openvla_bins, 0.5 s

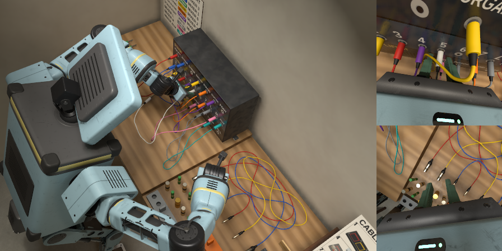R 92 207 1470, 3 19 98, 97 22 -7, 30. L 6 -157 1746, 59 5 80, 52 73 -43, 30. Base. Camera 1519, 5 -54 -84

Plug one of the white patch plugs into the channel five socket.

128 128 128 128 128 128 69 103 127 100 123 119 128 69 128 128 128
